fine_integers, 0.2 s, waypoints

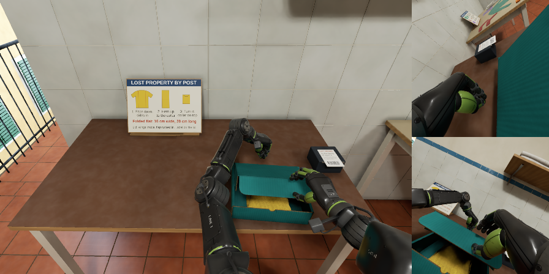R 425 138 1018, 47 51 -72, 68 31 66, 34, tips 15 22 125, 21 71 126, 4 71 126, -13 72 122, -28 74 109. L 673 276 896, 8 -8 -99, -71 69 -11, 0, tips 14 -44 123, 22 -52 126, 4 -50 125, -12 -51 122, -28 -53 109. Base. Camera -127 211 1572, 74 31 -60, 39 -92 -1
42493,13783,101803,13754,24016,10838,3404,1493,2195,12462,2092,7102,12562,400,7097,12555,-1263,7167,12160,-2765,7392,10872,67339,27600,89605,-11998,28515,-1582,0,1407,-4420,12328,2152,-5219,12576,415,-5045,12514,-1246,-5084,12189,-2790,-5296,10935,0,0,0

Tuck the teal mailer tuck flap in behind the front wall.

41655,14946,101321,14715,23002,10624,3413,1488,2212,12472,2097,7156,12556,401,7108,12558,-1259,7156,12153,-2772,7406,10873,67169,27532,89248,-12027,28562,-1478,0,1484,-4549,12278,2119,-4912,12482,435,-4937,12502,-1246,-5076,12190,-2781,-5292,10936,-20,3,-1
